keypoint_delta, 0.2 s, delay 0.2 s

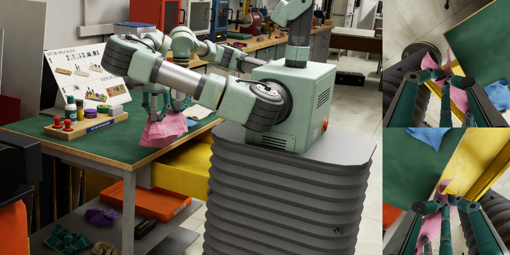R -19 435 1555, 0 100 0, 88 0 -47, 4, tips 0 -9 147, 9 6 147, -9 3 147. L -93 435 1420, 0 100 -1, -88 0 48, 5, tips 0 0 145, 13 -8 142, -13 -9 147. Base. Camera 1382, 2 31 95, 100 -6 0

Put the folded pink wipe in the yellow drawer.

R511500496490501505511500494t500520488i476485482m526488482 L510499493495500502503501498t500484489i489507493m525516483 B500500500
